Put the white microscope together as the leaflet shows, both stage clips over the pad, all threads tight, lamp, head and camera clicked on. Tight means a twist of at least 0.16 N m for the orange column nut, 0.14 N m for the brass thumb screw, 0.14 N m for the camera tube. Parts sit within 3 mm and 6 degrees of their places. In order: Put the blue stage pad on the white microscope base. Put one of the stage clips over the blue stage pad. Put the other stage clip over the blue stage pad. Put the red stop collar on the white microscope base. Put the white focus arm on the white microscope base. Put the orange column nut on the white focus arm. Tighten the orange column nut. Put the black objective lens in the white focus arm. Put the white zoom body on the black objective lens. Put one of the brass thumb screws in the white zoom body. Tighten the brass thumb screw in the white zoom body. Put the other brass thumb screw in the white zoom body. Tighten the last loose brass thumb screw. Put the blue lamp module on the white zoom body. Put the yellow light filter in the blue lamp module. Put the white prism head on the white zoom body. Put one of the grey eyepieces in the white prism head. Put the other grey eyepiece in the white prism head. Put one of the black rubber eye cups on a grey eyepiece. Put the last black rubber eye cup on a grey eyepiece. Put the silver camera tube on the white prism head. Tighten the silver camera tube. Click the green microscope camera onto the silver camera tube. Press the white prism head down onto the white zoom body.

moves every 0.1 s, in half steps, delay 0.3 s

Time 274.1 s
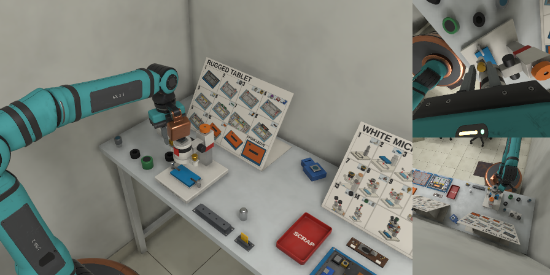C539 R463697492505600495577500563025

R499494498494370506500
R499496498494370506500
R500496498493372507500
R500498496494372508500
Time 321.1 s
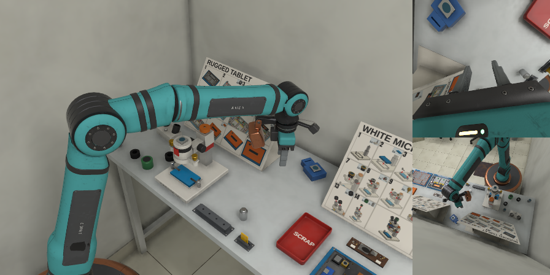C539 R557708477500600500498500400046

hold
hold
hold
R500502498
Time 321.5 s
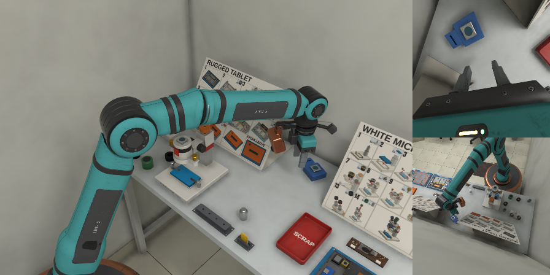C539 R571714482499600500512500401046

hold
R504502498
R529510508
R558520517500498500500
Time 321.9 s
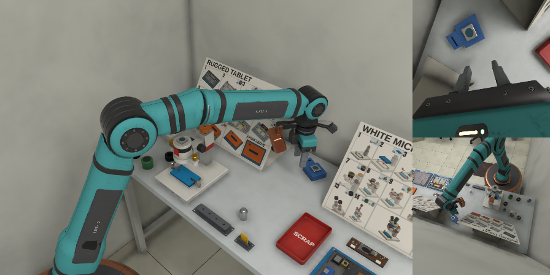C539 R572714482500600500512500401046

R574530523
R572530521
R557532515
R543536509
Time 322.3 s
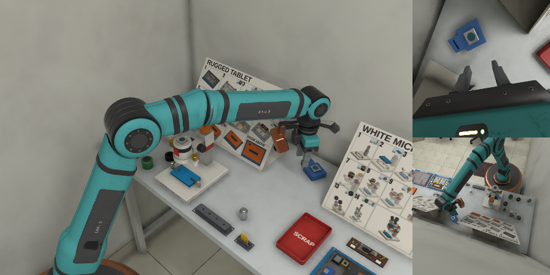C539 R577716484500600500512500401046

R528534506
R516528502
R506516499
R502510498
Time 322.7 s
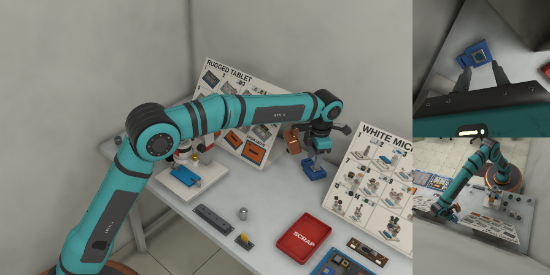C539 R586721487500600500513500401046

hold
hold
hold
R500500498
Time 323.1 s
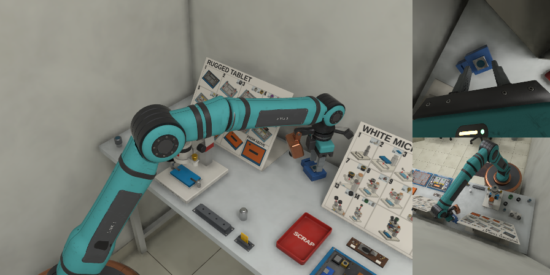C539 R588725487500600500513500401046

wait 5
R500508500500500500496
R500518500
R500522500
R500518498
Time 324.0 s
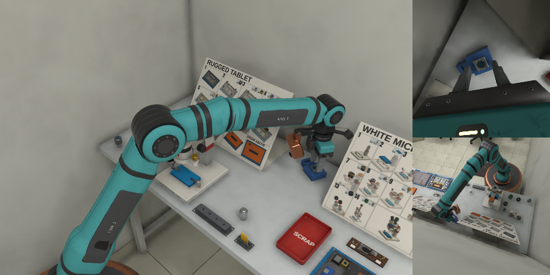C539 R588725487500600500513500401045

R500510498
hold
R500502498
hold
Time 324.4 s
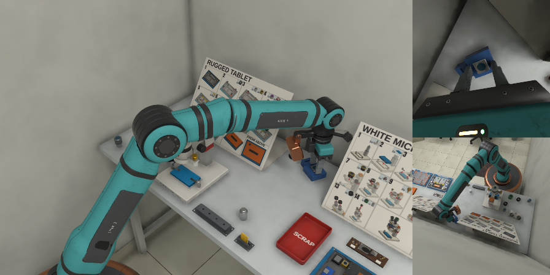C539 R588728488500600500513500401042

R499502496
hold
hold
R500500498
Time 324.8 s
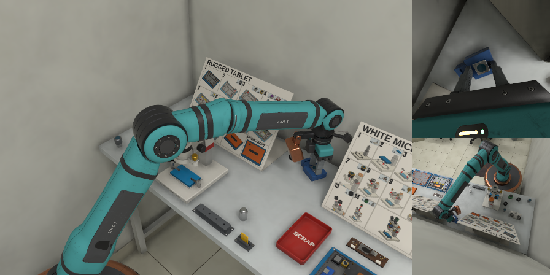C539 R588729488500600500513500401042

hold
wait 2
R500498498502500500460
R500498498502500500460
R501498496500500500461
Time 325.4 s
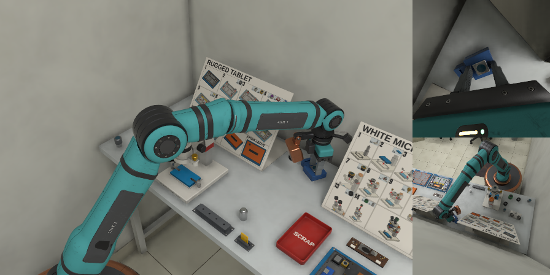C539 R588729488500600500513500401042

hold
hold
hold
hold
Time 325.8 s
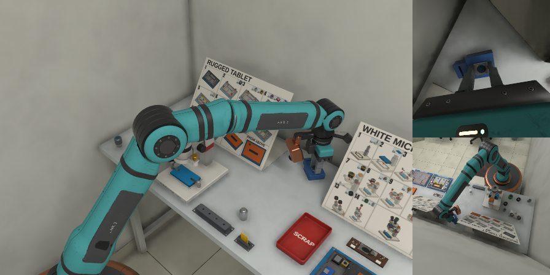C539 R588729488500600500513500401029

hold
R498496498
R500494498
R500490498
R500484498
R498472498
R494460497
R487444492
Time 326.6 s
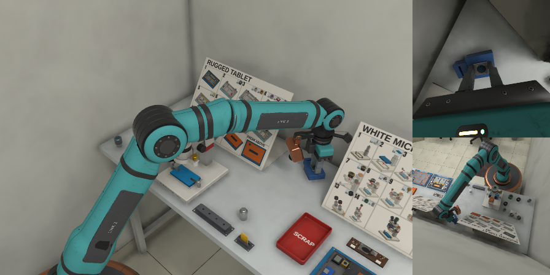C539 R589729488500600500513500401029

R475438489
R458440483
R438448478
R417452471502502502500
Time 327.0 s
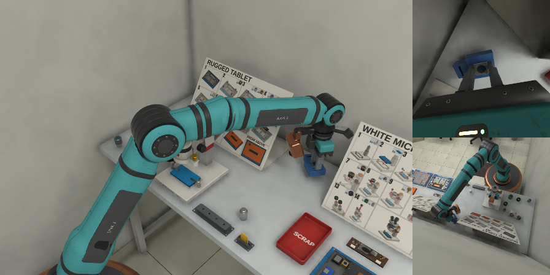C539 R587722487500600500513500401029

R402452465502504502500
R392446458500512502500
R390444457500522500500
R408446460500534500500
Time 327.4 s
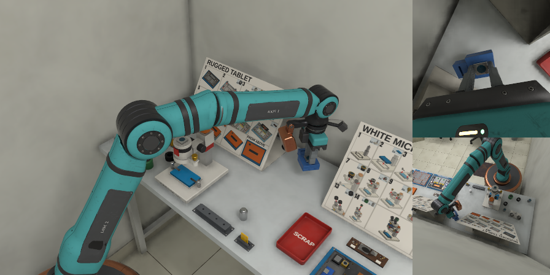C539 R577713484500600500512500401029

R426454467500542502500
R445460471500546502500
R453462474500548502500
R455462475500548500500
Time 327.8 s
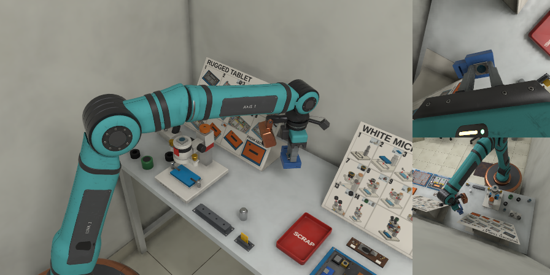C539 R561705478501600500502500400029

R455460476500548500500
R455460479500548500500
R453460478500548500500
R452460479501550502500
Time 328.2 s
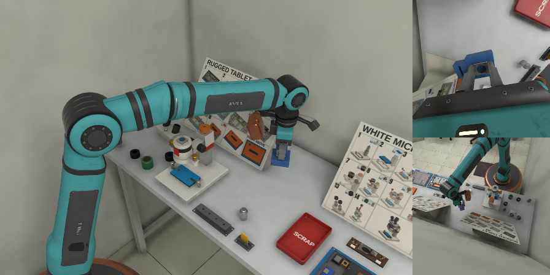C539 R553699474500600500475500403029

R453460477501550502500
R454462478501548502500
R455464478500548500500
R454464478500548500500
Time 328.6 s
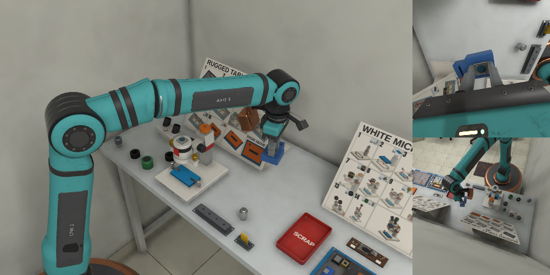C539 R544692471500600500446500416029

R455464479500548500500
R457466482500548500500
R459470484500548500500
R460474487500550500500
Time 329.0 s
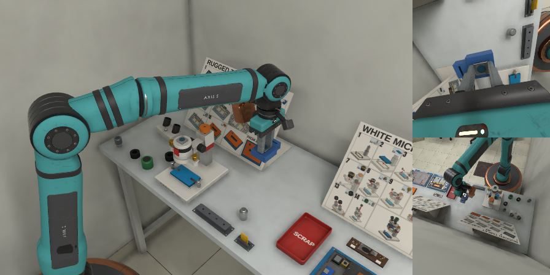C539 R538687468500600500427500432029

R464480490500550500500
R467484495500548500500
R468488500500548500500
R468490502500548500500
